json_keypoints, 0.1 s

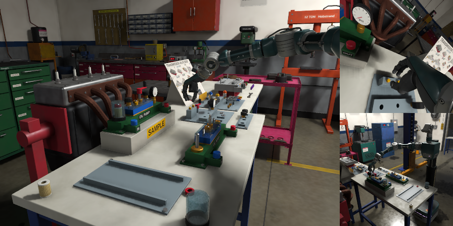R 682 -486 108, 4 -1 -100, 94 -33 4, 21, tips 15 29 124, 24 65 125, 6 65 125, -10 40 66, -21 39 60. Base. Camera 268 651 392, 41 -87 -28, -91 -42 -1
{"arm": {"points": [677.3, -484.0, 228.1, 662.8, -478.7, 107.4, 701.6, -492.4, 109.1], "thumb": [15.2, 28.9, 124.3], "index": [23.8, 65.1, 125.3], "middle": [6.3, 65.1, 125.1], "ring": [-9.9, 40.1, 66.2], "little": [-21.4, 39.1, 59.7]}, "base": [0.0, 0.0, 0.000]}

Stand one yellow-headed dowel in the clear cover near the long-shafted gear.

{"arm": {"points": [677.7, -483.7, 225.1, 663.1, -478.4, 104.4, 702.0, -492.1, 106.1], "thumb": [15.4, 28.9, 124.2], "index": [24.0, 65.6, 125.5], "middle": [6.3, 65.5, 125.1], "ring": [-9.2, 40.2, 66.3], "little": [-21.1, 39.1, 60.5]}}
